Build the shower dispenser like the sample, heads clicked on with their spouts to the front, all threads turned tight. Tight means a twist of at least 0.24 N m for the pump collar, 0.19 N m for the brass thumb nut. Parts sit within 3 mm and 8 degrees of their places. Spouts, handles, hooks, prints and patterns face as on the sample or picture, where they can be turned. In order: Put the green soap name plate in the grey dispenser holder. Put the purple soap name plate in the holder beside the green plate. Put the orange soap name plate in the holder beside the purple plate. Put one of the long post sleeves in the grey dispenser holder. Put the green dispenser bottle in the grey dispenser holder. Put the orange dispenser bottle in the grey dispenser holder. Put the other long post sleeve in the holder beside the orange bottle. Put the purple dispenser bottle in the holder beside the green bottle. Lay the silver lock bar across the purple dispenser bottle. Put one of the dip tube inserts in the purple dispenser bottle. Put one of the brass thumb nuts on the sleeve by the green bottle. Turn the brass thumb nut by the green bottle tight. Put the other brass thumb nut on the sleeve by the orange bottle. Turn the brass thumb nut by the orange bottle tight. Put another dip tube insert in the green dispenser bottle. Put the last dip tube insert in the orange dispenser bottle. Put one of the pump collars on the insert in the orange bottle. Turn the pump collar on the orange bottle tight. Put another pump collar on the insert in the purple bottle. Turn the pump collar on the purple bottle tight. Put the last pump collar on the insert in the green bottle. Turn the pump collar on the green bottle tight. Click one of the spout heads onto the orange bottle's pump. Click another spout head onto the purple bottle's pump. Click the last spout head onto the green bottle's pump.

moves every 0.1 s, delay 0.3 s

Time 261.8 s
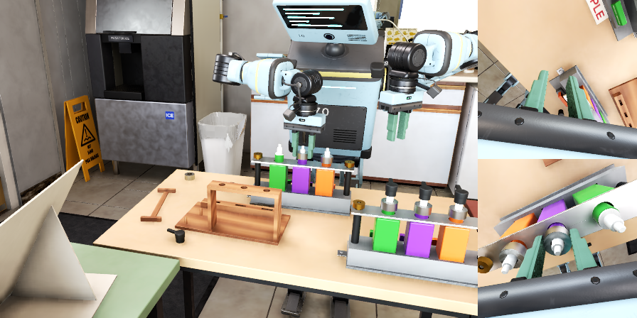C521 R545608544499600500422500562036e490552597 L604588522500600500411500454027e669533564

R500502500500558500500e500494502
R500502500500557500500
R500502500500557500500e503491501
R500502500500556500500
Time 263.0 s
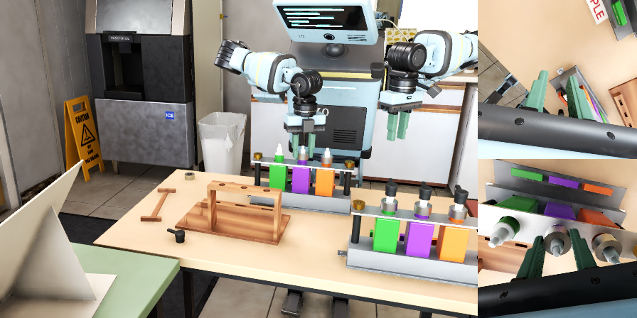C521 R545608544500600499600500494036e493541599 L604588522500600500411500454027e669533564

R500501500500556500500e507488502
R500501500500557500500
R500501500500557500500e508487503
R500501500500556500500
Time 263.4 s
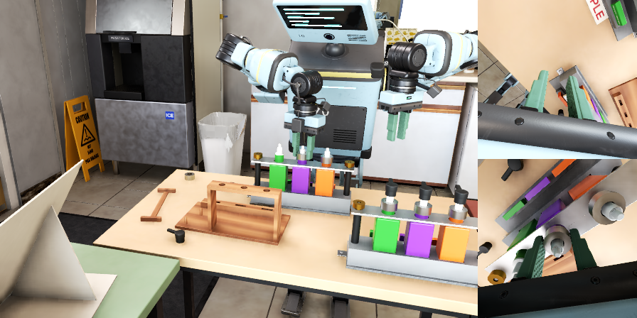C521 R545608544500600499562500422036e495537600 L604588522500600500411500454027e669533564

R500501500500556500500e510487503
R500501500500553500500
R500501500500533500500
R500501500500512500500
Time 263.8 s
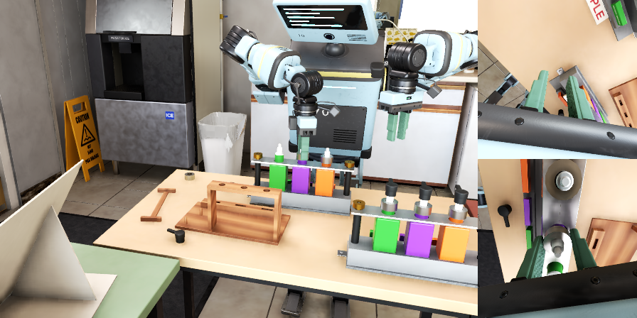C521 R545608544500600499483499401036e499531601 L604588522500600500411500454027e669533564

hold
hold
R500501500500499500513
hold
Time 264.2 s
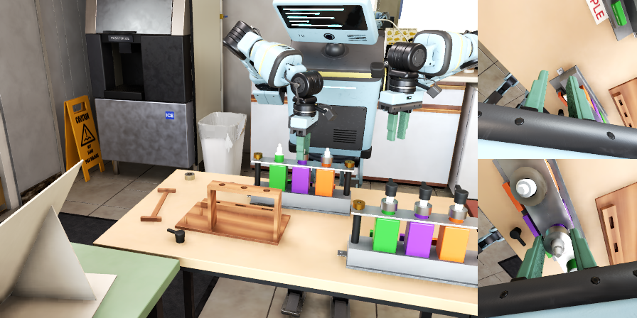C521 R545608544499600499454499411036e501529601 L604588522500600500411500454027e669533564

hold
R500499500
R500499500500496500500
R500499500500477500500
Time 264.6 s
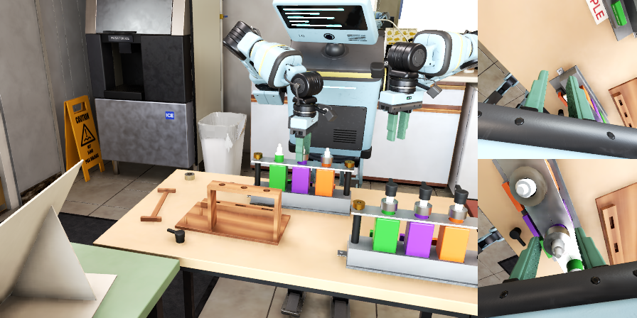C521 R545609544499600499455499411049e501530601 L604588522500600500411500454027e669533564

R500500500500457500500e494508498
R500501500500447500500
R500500500500445500500
R500500500500445500500e493511497
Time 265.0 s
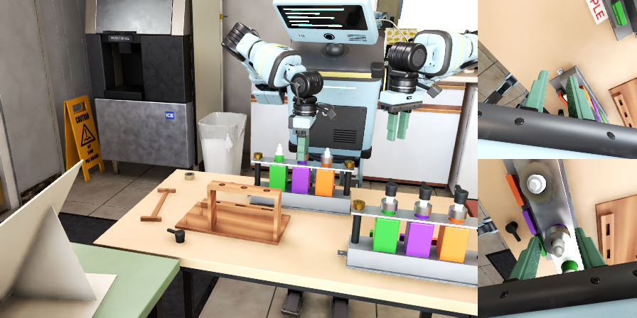C521 R545608544500600499486499401049e499532601 L604588522500600500411500454027e669533564

R499500500500445500500
R500500500500446500500
R500500500500446500500e494511498
R500500500500445501500
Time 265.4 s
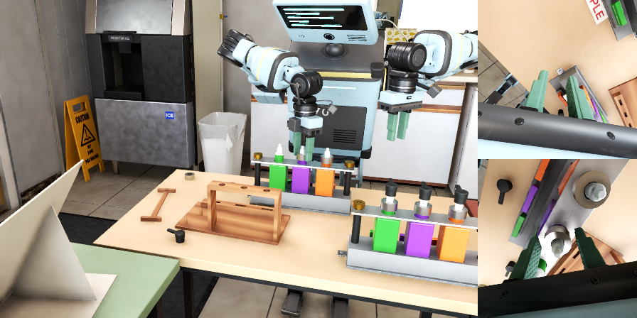C521 R545608544500600499563500422049e495537600 L604588522500600500411500454027e669533564

R500500500500445501500e496510498
R500501500500445500500e497508498
R500500500500445500500
R500500500500445500500
